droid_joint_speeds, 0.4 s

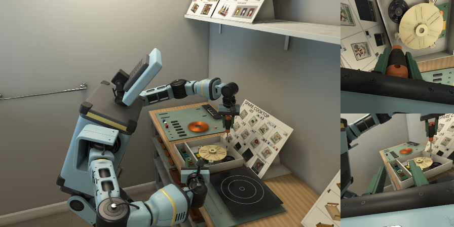R joints 100 74 -86 110 -2 53 -101, 442 -196 204, 1 100 -1, 100 -1 1, 50. L joints 129 14 -94 51 100 -96 -63, 648 147 194, 1 0 -100, -99 17 0, 33. Torso joints 410. Base. Camera 395 -1115 855, -5 91 -42, 100 3 -4

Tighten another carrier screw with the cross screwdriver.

[0.00, 0.00, 0.00, 0.00, 0.00, 0.00, 0.00, 0.54, 0.02, -0.03, -0.07, -0.06, 0.05, 0.01, 2.12, 1.00, 0.001, 0.000, 0.000, 0.000]
